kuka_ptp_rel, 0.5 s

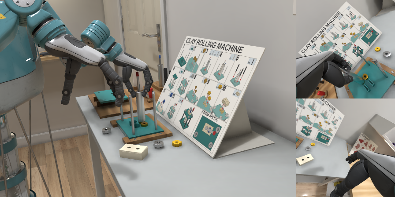R joints 27 38 -24 130 26 -98 40, 439 -228 211, 0 0 -100, 100 0 0, 96, tips 15 -12 123, 21 106 124, 4 106 125. L joints 26 15 -45 112 -10 -100 61, 456 123 121, 4 2 -100, -94 -34 -5, 16, tips 16 -30 124, 26 -60 125, 7 -62 125. Torso joints 381. Base. Camera 679 -814 393, -20 94 -29, 98 18 -8

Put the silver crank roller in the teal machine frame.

L: PTP_REL {A1 -0.01, A2 0.00, A3 0.00, A4 -0.04, A5 0.00, A6 0.05, A7 0.01}
L: GRIP(23.6)
L: SET_thumb({thumb_x -2.3, thumb_y 23.5, thumb_z 6.5})
L: SET_index({index_x 2.5, index_y -15.3, index_z 3.4})
L: SET_middle({middle_x 0.9, middle_y -12.3, middle_z 4.5})
